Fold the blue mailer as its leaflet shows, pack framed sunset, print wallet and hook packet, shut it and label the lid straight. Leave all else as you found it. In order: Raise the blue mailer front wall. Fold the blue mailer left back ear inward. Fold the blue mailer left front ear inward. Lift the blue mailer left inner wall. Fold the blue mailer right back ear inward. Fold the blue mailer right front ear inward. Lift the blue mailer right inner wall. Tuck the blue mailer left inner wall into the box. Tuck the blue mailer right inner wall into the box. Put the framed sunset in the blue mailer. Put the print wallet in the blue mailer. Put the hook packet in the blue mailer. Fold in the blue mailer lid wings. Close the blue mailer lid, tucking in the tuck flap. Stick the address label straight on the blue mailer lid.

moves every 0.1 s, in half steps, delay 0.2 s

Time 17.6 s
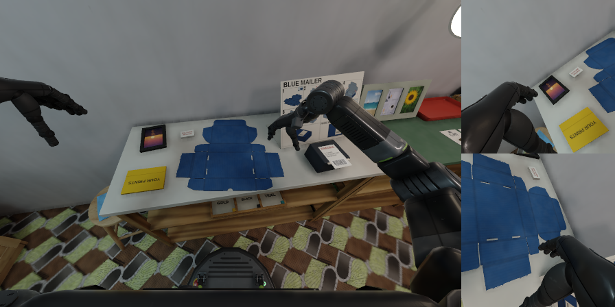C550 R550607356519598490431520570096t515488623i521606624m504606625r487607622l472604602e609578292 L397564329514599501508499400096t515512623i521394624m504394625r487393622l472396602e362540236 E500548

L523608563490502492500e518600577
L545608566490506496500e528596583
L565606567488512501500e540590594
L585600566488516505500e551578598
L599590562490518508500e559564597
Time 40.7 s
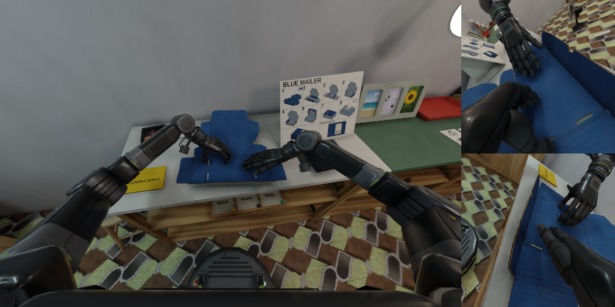C550 R538643343499600495402500518029t557604574i527643597m504653602r483645597l460623586e609590283 L483637356501600496400501499072t515498624i521411626m503410624r487409622l472407608e411594300 E500548

Rt499500500i500499501m499496506r499499501 L445408519510484506500i500491499m501489499r500491500l500493496
Ri500499502m499494508 L417436526514476507500i500493498r500493500l499494497
Rm498494508r498497503 L399456533518472509500t500502499l499494497
Rm498493508r498496504 L390468537519472511500
Ri499497503m498493509r498495505 L390470539519470511500
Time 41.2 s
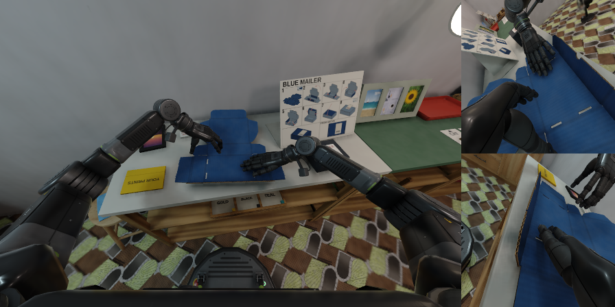C550 R538646343494600497402495518033t555604574i527645594m505659595r483648594l460623585e609592281 L470621358497600502401497488096t515511623i521395625m504394625r487394622l472399604e402586299 E500548

Rm498492509 L392472539519470511500
Ri500497503m498492510r498495504 L392472539521470511500
Ri500498503m498491510r498497502 L398476545521470511500
Ri500497503m498490511r499495504 L408484554519472511500
Ri500498503m499489512r499497501 L437506577510482508500
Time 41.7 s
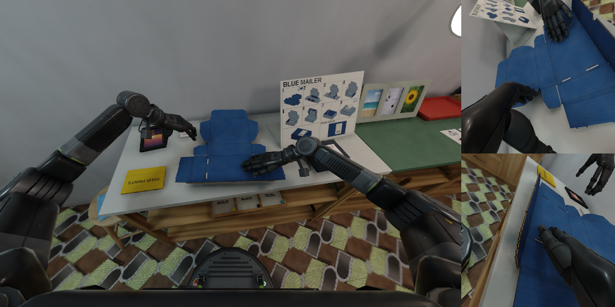C550 R538646343494600498402494518031t555604574i526644596m505657598r482646596l460623585e609592281 L444614367485598516408491463096t515512623i521394624m504394625r487393622l472396602e389581291 E500548

Rr499497501 L468524590504492504500
Rm499489512r499499499 L495524568
Ri501499501r499500499
Rm498487513r499498502 L502502504
Ri500499501m498487514 L500500498
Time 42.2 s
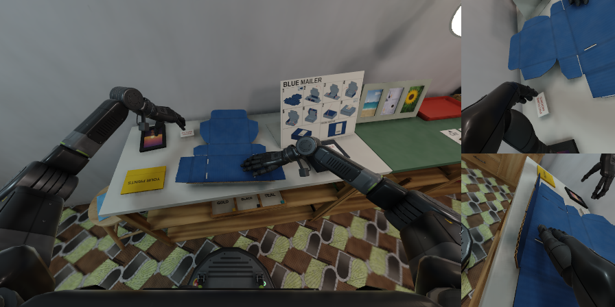C550 R538646343493600497402494518031t555604574i527644597m505657598r482646595l460623585e609592281 L432616383479596519413490452096t515512623i521394624m504394625r487393622l472396602e391579294 E500548

Rm498486514r500497503
Ri500498502
Rm498486515r501498503 Lt509495502i500496499m500498500
Rm498484516r501498504 Lt539471501i501486493m500491499r500496498l499499500
Rm498484517 Lt558441486i504472483m500475493r498485493l497496497
Rm498485516 Lt547418465i505468476m500463484r497477488l493489491
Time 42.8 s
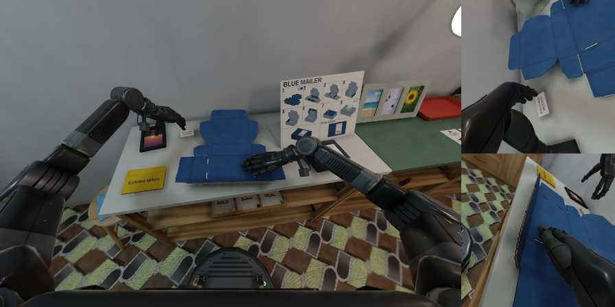C550 R538646343493600497402494518031t555604574i527643597m505656598r482645595l460623585e609592281 L432616383478596520413490453096t517511623i521393624m504394625r487393622l472396602e392579295 E500548

Rm498484516r501497504 Lt506414453i504478482m500466480r496474484l490483485
Rm498483517 Lt481440464m500483488l491486487
Lt479472484i501495494m500492493r498490492
Rm498482517 Lt490492496m500496496r499492492
Rm498482517 L500500500t495497499l499496495
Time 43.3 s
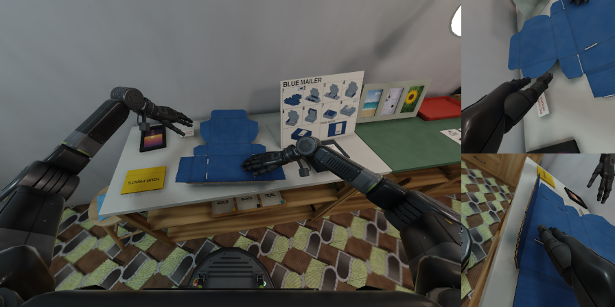C550 R537646343493600498402494518030t555604574i527643597m505656599r482645597l460623585e609592281 L432616383478596520413490453034t569405579i526362604m504351606r483363605l463383592e392579295 E500548

Rm497481518r501497503 L500520502i500496496e500500498
Rm497481518r501497503 L502548506
Rm497480518 L502570510i500497496
L506576510i501497496
L510572510
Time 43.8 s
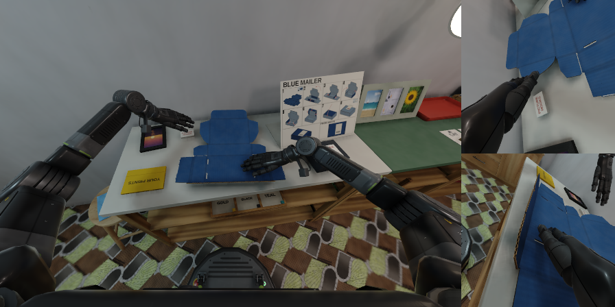C550 R537646344493600498402493518030t555604574i527643598m505655600r482644598l460623585e609593281 L432620384478596520413490453029t556397575i526359600m504347602r482355598l461380589e392580295 E500548

Ri500501500m497480518 L520568507t500500499
Rm497479518 L538548504
Ri500501499r501498503 L558522501
Rm497479519 L570494499
Rr501498502 L570476495
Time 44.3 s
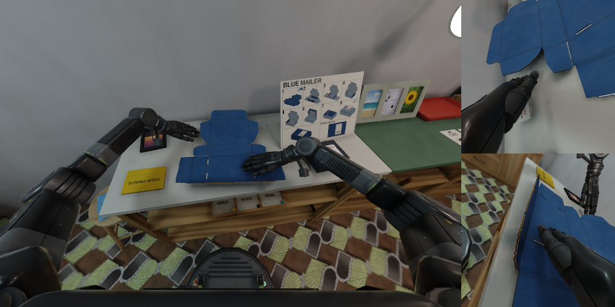C550 R537646344493600498402493518030t555604574i527643597m505654601r482644598l460623585e609593281 L436637386479596519413490453029t555396574i527358600m504347602r482355598l461380589e398587295 E500548

Rm497479519 L559464485500504494500m501499499
Rm498479518r501499501 L545458474499510488500m504498498
L522466465499516480500m504498497
L510476459499520472500m504497497
Rm501480517r501500500 L504492452495522470500i500498498m504497497
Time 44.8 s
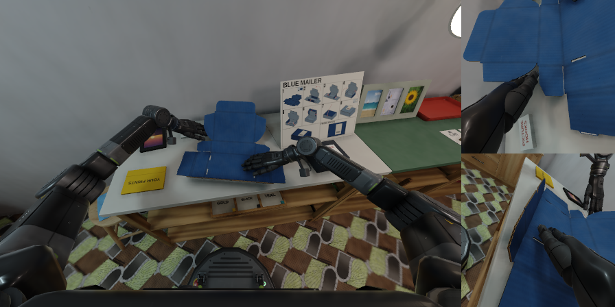C550 R538646344492600498402493518030t555604574i527644597m502654602r482643599l460623585e609593281 L450632384482596520412493454028t556396574i527358599m502348604r482355598l461379588e401588297 E500548

Rm502480517 L504502448493522470500l499498497
Rm503480517r501501499 L503498440493520482500m500501500e467508470
L503486432496518496500i504496495m498501501
Rm503481517r500501499 L503478426500516510500i505495494
Rm503481517r499501499 L504480422509512514500i506494492
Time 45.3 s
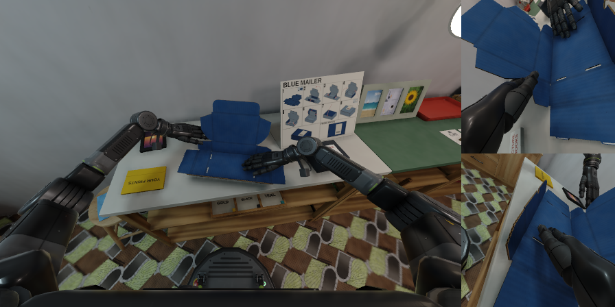C550 R538646344492600498402492519029t555604574i527644597m502653602r483644599l460623585e610593280 L452631373506598518406511467028t556396574i521361603m506346601r482355597l461380588e394591289 E500548

R502524490491498482500 L505494434511508512500i507492489
Rr499500500 L508506454508508508500i510491488
L511516473504508506500i510490487
R500526492m497482515 L513520481504508506500i513490486
L515514485i513488484
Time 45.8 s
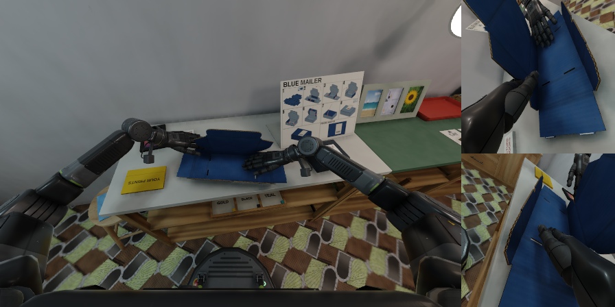C550 R538645344492600499402492519029t555604574i527644597m508652603r483645597l460623585e610592281 L450629359498598522404504472026t556396574i518364605m504346602r482355597l461380588e385589281 E500548

Rm496484514 Li514488483
Rm495484514 L516486505496504498500i513489483
Rm495484514 L509468526492502492500i510493486
Rm494484514 L506468544489500486500i506494489m503500500
Rm493484514 L507482558489500484500i502495492
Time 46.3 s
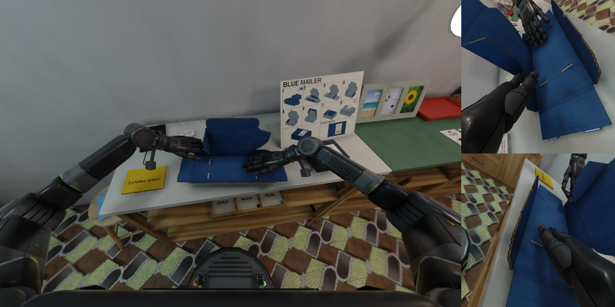C550 R538646344491600498402492518029t555604574i527644597m508652603r482645598l460623585e610592280 L451632357496597523404503474030t556396574i531357594m502347602r482355597l461380588e385590280 E500548

Rm493484514 L503504564491496486500i495500505m504497497
Rm492484515 L501516564497494488500i492504511m503498497
L468514554504492492500i491505511
Rm492484515 L424506536504494498500i495505507m501499498
L390490511i496502503
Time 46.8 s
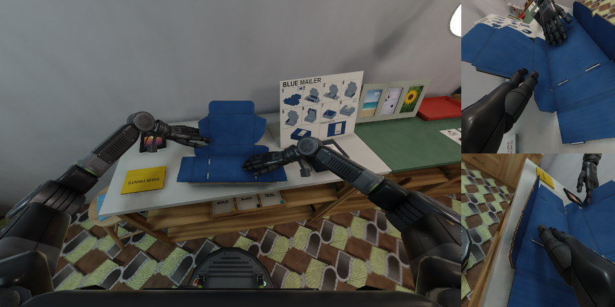C550 R538646344492600498402492518030t555604574i527644597m507653602r482645598l460623585e609592281 L452629370506598516405511470032t556396574i532352589m505346602r482355597l460379588e392591289 E500548

L379472491500498500500i496502504m501499499
L413462474502494506500i495504506e442470461
Rm496481518r501498502 L459462468505486516500i499502502m499501501e446468462
Rm497480518 L494466464507476526500i500501500
Rm497480519 L512470463507472528500i500500499
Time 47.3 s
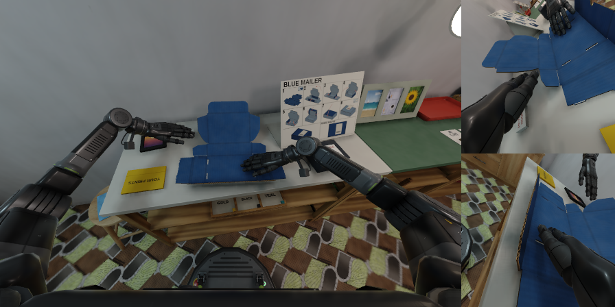C550 R538646343493600498402494518031t555604574i527644597m503656599r481646596l460623585e610593281 L432626371506598518406512467031t556396574i527355596m506346601r482355597l460379588e386587284 E500548

Rm497479519r502498502 L518470463509470530500
Rm498478520r502498503 L520472463509472530500
L518472465509472530500
Rm498477520 L518474465507470528500
L513478475507478522500
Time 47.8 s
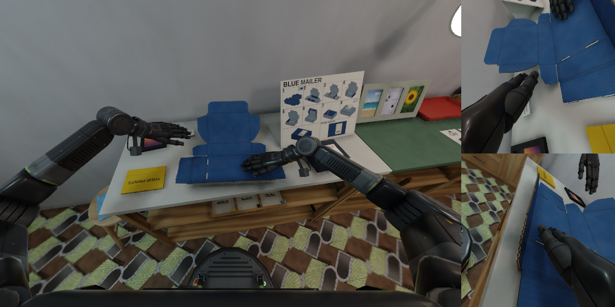C550 R537646343493600498402494518031t555604574i527644597m503656599r482646596l460623585e609592281 L432618362479595523415494448030t556396574i526357597m505347602r482355597l460379588e378581278 E500548

Rm498476521r501497503
Rm499476521
Rr501498501
Rm499476521r501498502
Rm499475521
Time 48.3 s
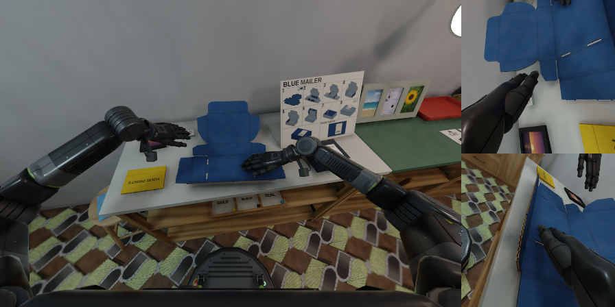C550 R537646344493600498402493518030t555604574i527644597m503655600r482645598l460623585e609592281 L434614357462590522425484436030t556396574i526357597m505347602r482355597l460379588e379580279 E500548

L502498502500498500500
L504500502
Rm499474521 L504500504
Ll500501500
Rm499474521
